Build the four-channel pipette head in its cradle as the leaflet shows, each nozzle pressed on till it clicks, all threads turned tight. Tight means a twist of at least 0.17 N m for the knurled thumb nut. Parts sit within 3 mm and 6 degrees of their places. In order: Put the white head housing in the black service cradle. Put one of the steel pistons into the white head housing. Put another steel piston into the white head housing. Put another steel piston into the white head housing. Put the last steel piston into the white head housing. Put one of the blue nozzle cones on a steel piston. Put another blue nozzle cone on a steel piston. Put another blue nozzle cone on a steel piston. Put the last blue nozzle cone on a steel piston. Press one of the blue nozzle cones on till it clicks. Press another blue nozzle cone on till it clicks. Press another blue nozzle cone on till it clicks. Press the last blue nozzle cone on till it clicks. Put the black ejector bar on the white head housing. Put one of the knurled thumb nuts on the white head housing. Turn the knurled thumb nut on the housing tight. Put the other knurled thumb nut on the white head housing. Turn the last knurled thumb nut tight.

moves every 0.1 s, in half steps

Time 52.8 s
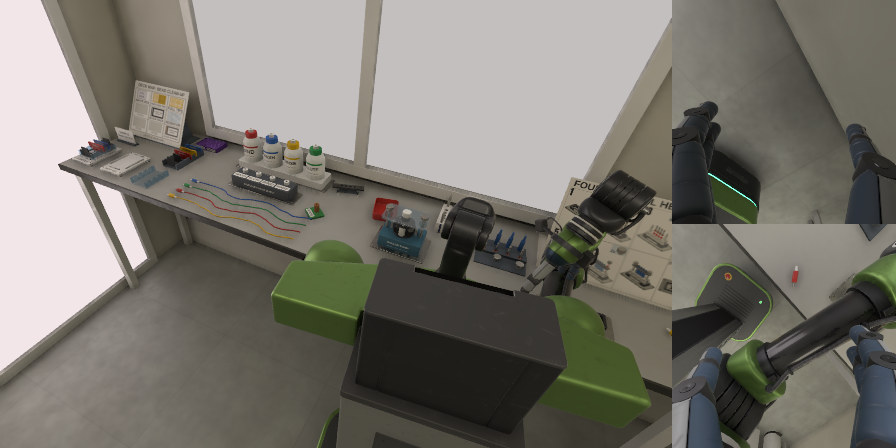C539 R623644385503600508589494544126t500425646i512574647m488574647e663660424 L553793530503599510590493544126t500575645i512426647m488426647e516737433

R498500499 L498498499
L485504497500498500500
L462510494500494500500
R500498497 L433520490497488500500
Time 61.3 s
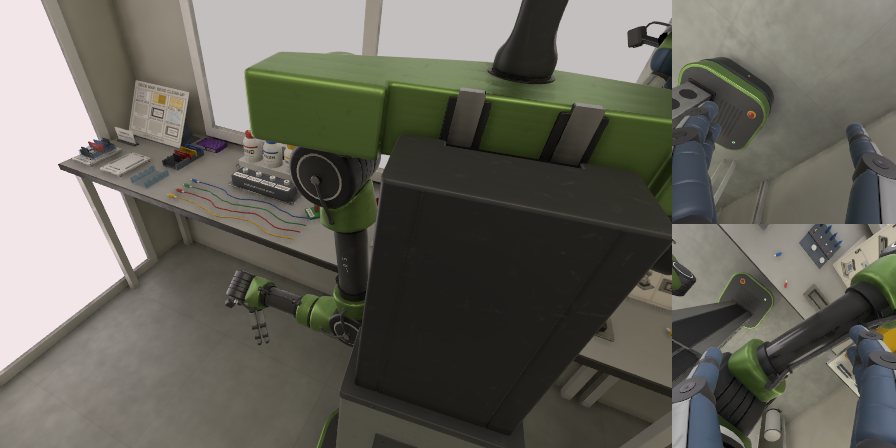C539 R623552385503600508589494544126t500425646i512574647m488574647e662570424 L450740426514599493481509598126t500575645i512426647m488426647e519663373

R500454497e500458500 L500456497e499448502
R500462497e500464500 L501462498e497452500
R500470497e499472502 L500470500e497462500
R500480497 L500478500e497476500
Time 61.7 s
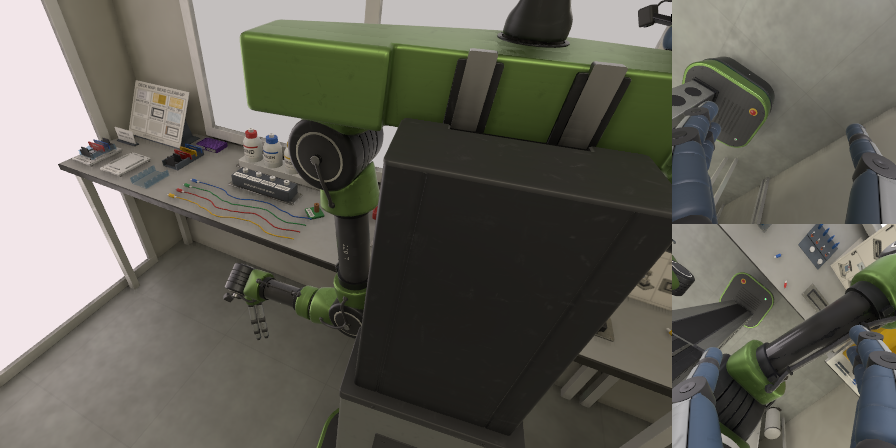C539 R623546385503600508589494544126t500425646i512574647m488574647e662563424 L450734426514599493481509598126t500575645i512426647m488426647e519655373

R500486497 Le500488500
hold
L500496497
hold
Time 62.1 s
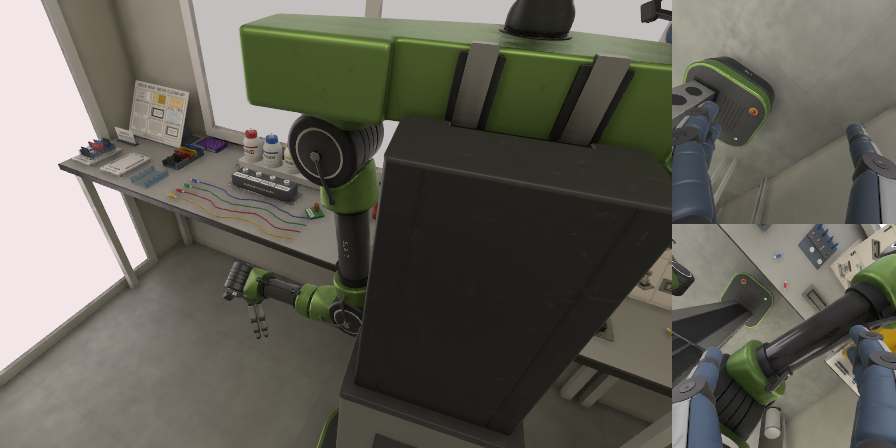C539 R623544385503600508589494544126t500425646i512574647m488574647e663561424 L450733426514599493481509598126t500575645i512426647m488426647e519653373

hold
hold
R497498500492498504500t500504500i500496500m500496500
R499496504482494507500t500512500i500488500m500488500
R500494510469490512500
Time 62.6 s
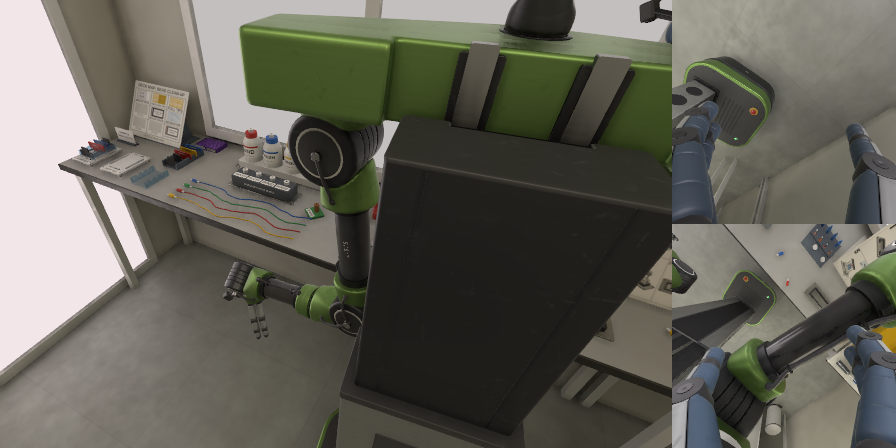C539 R623544385501600504589498546121t500430646i512568647m488568647e661563425 L450733426514599493481509598126t500575645i512426647m488426647e519653373

R503494517459488515500t500511499i500490499m500490499
R504494525446482520500t500511499i500490499m500490499
R506496532436478520500t500511500i500489500m500489500
R508500540429474519500t500512500i500488500m500488500
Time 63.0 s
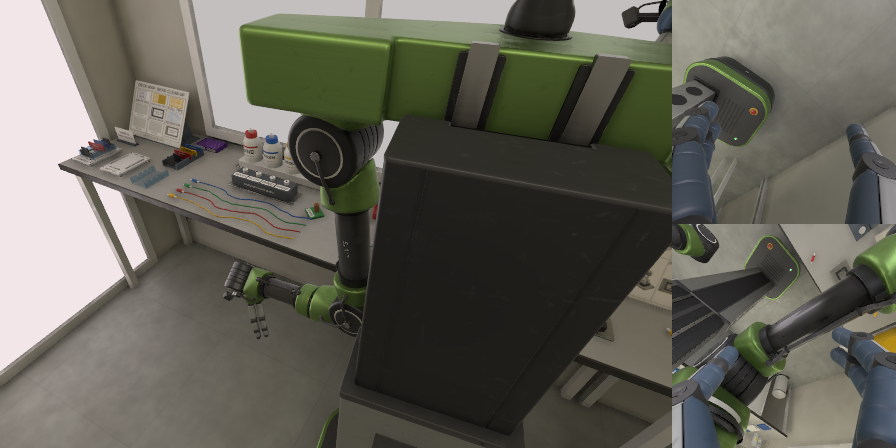C539 R624543389491596474583522551093t500445645i512555646m488555646e652577429 L450733426514599493481509598126t500575645i512426647m488426647e519653373

R507504545428472517500t500513500i500487500m500487500
R508510550428468514500t500512500i500488500m500488500
R506514552427466511500t500512500i500488500m500488500
R507520555428462509500t500504500i500497500m500497500
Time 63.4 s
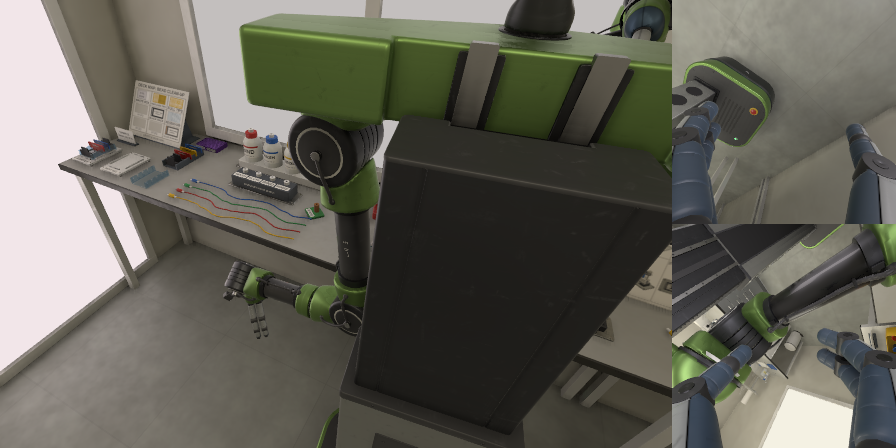C539 R625544397492574433570552549064t500459645i512540647m488540647e638597429 L450733426514599493481509598126t500575645i512426647m488426647e519653373

R507526558431460506500t500517497i500487498m500487498
R508532560432458505500t500502500i500499500m500499500
R509536559433456503500t500516497i500487498m500487498
R510542560435454504500t500496501i500501501m500501501
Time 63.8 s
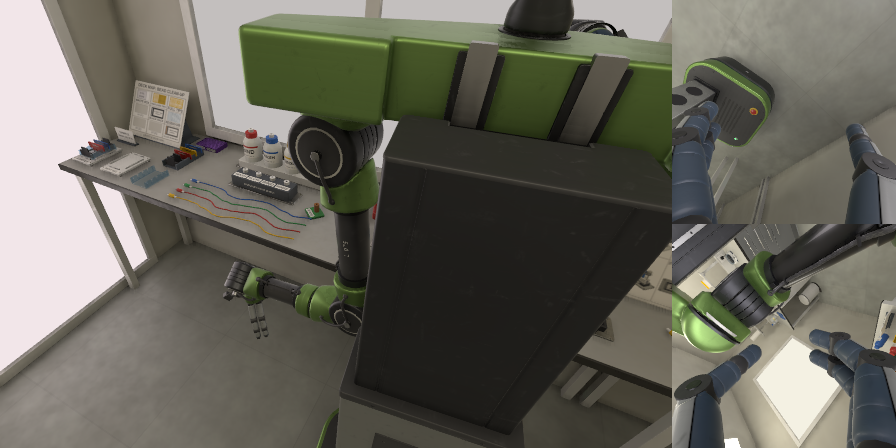C539 R627549407510539409557573537047t500469645i512533646m488533646e624614422 L450733426514599493481510598126t500575645i512426647m488426647e519653373

R512546561436452503500
R514550562439450502500
R517552565439448502500
R520554567440446500500
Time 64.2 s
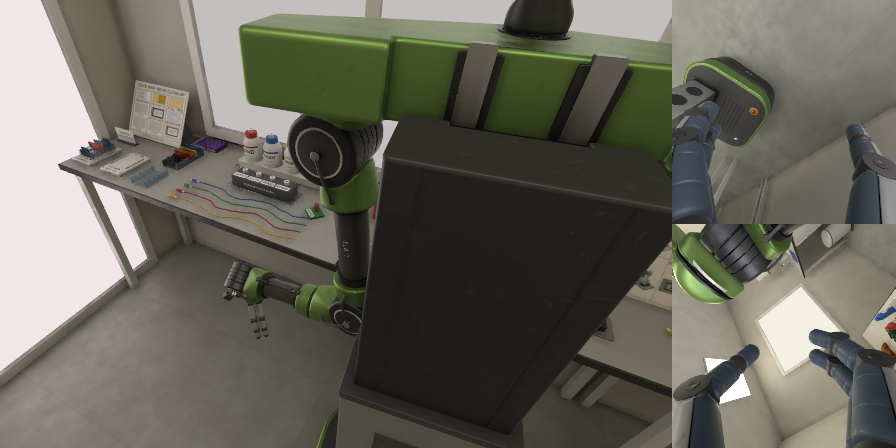C539 R630556418537503407547586522051t500465645i512534647m488534647e613629411 L450733426514599493481510598126t500575645i512426647m488426647e519653373

R521556570440446500500
R523560574441446499500
R523564577441444499500
R523568584441444499500
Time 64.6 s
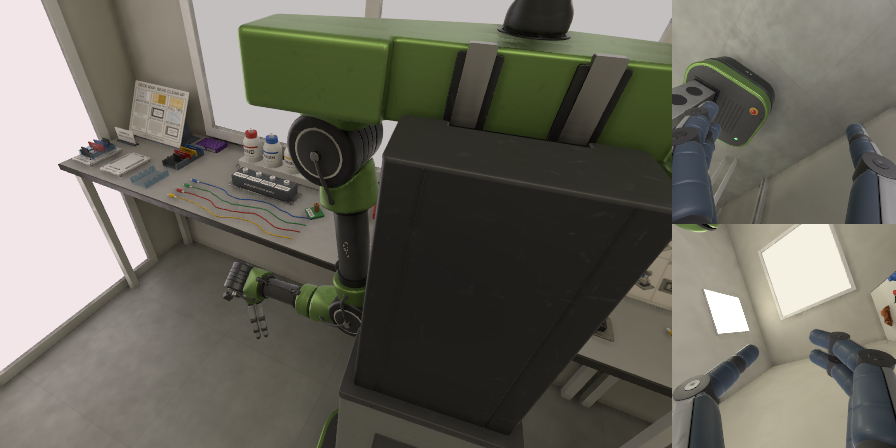C539 R634566432565472429543590503051t500465645i512534647m488534647e608640397 L450733426514599493481510598126t500575645i512426647m488426647e519653373

R520570587441444499500
R518574593441444499500
R517580595441444499500
R513584597443446500500
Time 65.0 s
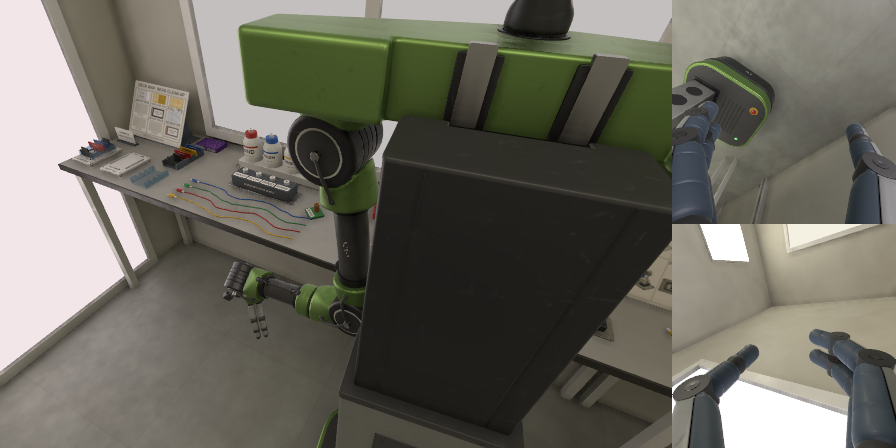C539 R638578450582453468545588486052t500465645i512534647m488534647e606647383 L450733426514599493481510598126t500575645i512426647m488426647e519653373

R509588596442448502500
R504590595442450502500
R501592593440452503500
R499594589442456504500
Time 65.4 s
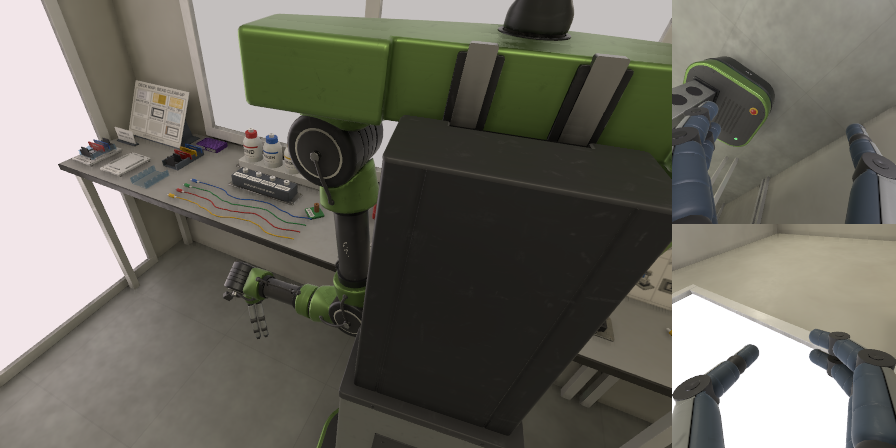C539 R639594468586450512551580470052t500465645i512534647m488534647e607651371 L450733426514599493481510598126t500575645i512426647m488426647e519653373

R496596586441458506500
R493598584441460506500
R489598582438462506500
R488598580437464508500
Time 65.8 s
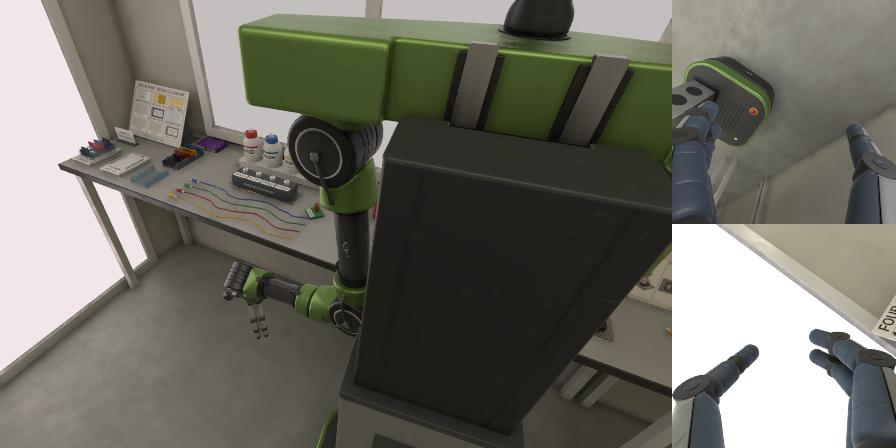C539 R638612485580464548558569456052t500465645i512534647m488534647e608653364 L450733426514599493481509598126t500575645i512426647m488426647e519653373

R486598577435464507500
R484594573435466507500
R482590569438468506500
R479580562444470506500
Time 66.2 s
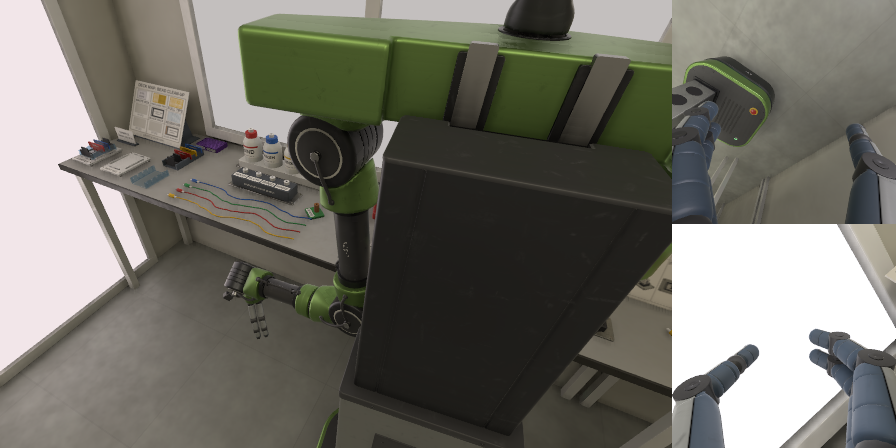C539 R635630499568491572565552445052t500465645i512534647m488534647e609653363 L450733426514599493481509598126t500575645i512426647m488426647e519653373

R480572555446472505500
R477570548448474506500
R476574547444472508500
R471578546440472510500
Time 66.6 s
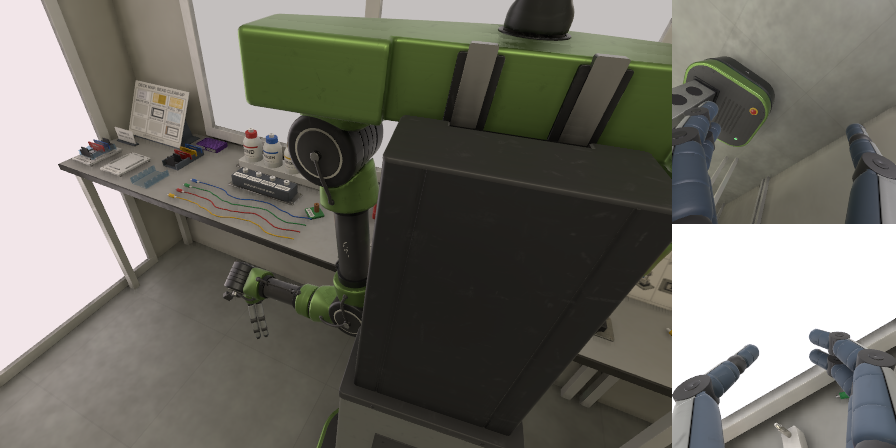C539 R630644509556519581573537442052t500465645i512534647m488534647e610652368 L450733426514599493481509598126t500575645i512426647m488426647e519653373

R465580544436470513500
R460582540435470514500
R459582532431470516500
R457580521430470518500
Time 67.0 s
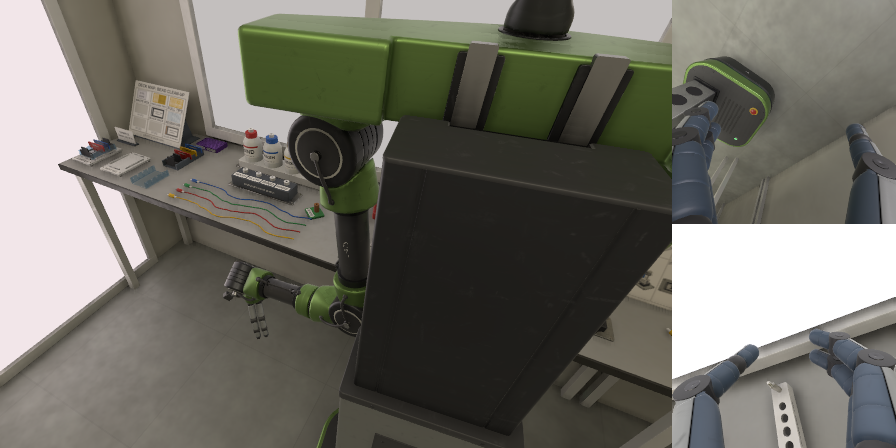C539 R624660516539553575581520445052t500465645i512534647m488534647e611649379 L450733426514599493481509598126t500575645i512426647m488426647e519653373

R454576508426472520500
R456566495429476519500
R463550485433480517500
R471534479441484516500
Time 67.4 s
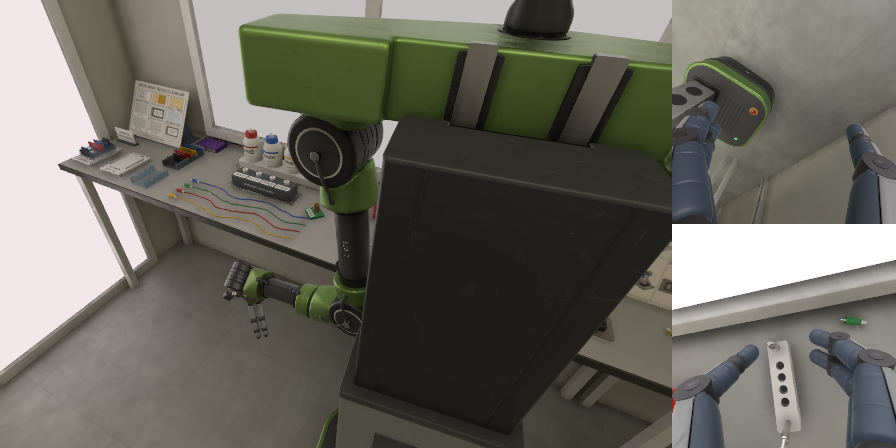C539 R616673517521584550587507451052t500465645i512534647m488534647e613641395 L450733426514599493481510598126t500575645i512426647m488426647e519653373

R478520476451488513500
R482512477460490510500
R488506479470492507500
R492502484479496505500
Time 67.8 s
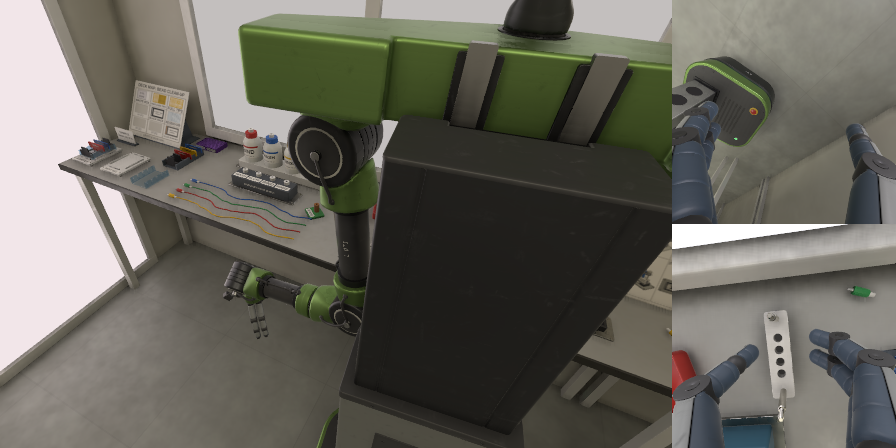C539 R612677512512595528590501456052t500465645i512534647m488534647e614635404 L450733426514599493481509598126t500575645i512426647m488426647e519653373

hold
hold
hold
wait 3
R502496497
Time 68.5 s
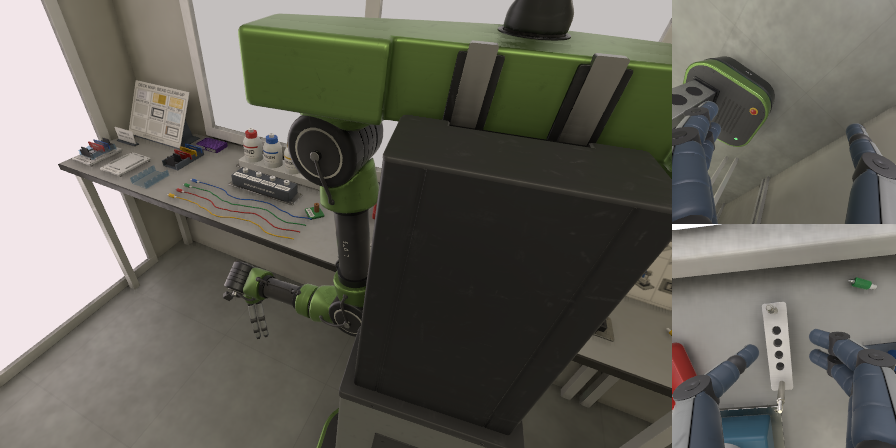C539 R611677511511597523590500457052t500465645i512534647m488534647e614634405 L450733426514599493481510598126t500575645i512426647m488426647e519653373

hold
hold
hold
R489518492
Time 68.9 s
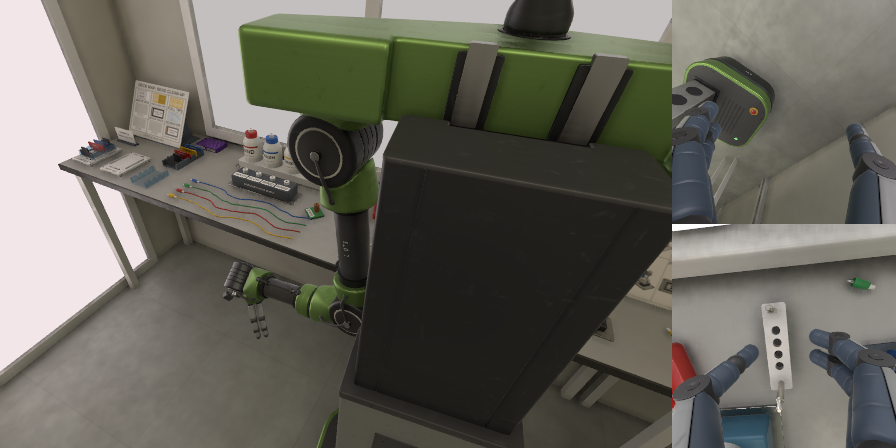C539 R611677511511597523590500457052t500465645i512534647m488534647e614634405 L450733426514599493481510598126t500575645i512426647m488426647e519653373

R479540487
R475562487
R483566490
R491560496
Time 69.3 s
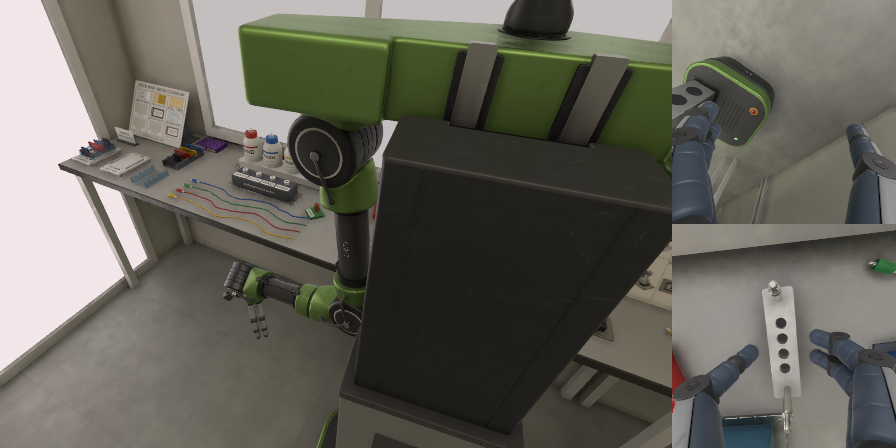C539 R608687510511597523590500457052t500465645i512534647m488534647e612636403 L450733426514599493481509598126t500575645i512426647m488426647e519653373

R498548496
R500528497
hold
hold
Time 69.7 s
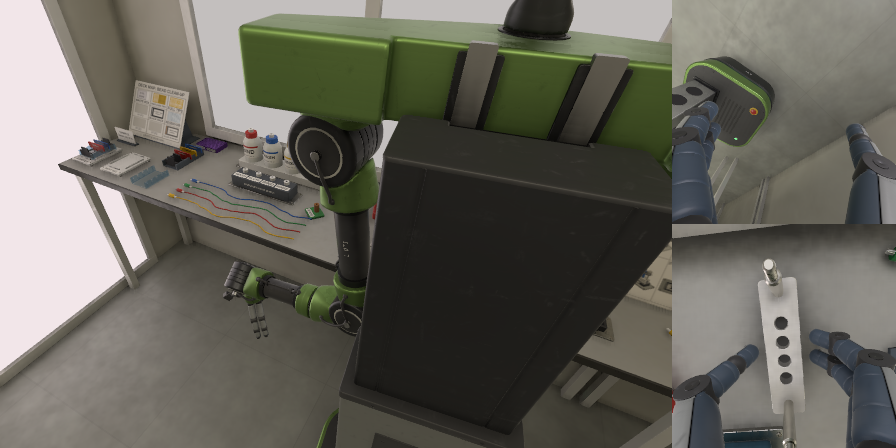C539 R608692510511597523590500457052t500465645i512534647m488534647e612636403 L450733426514599493481510598126t500575645i512426647m488426647e519653373

hold
Rt500504500i500496500m500496500
Rt500505500i500495500m500495500
Ri500495500m500495500
Rt500505500i500495500m500495500
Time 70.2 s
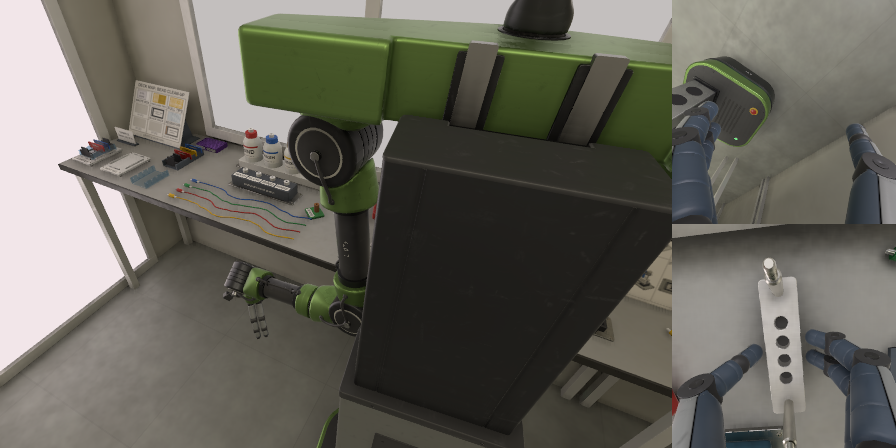C539 R608692510511597523590500457043t500469645i512529647m488529647e612636403 L450733426514599493481510598126t500575645i512426647m488426647e519653373

Rt500505500i500495500m500495500
Rt500505500i500495500m500495500
Rt500505500i500495500m500495500
Rt500504500i500495500m500495500
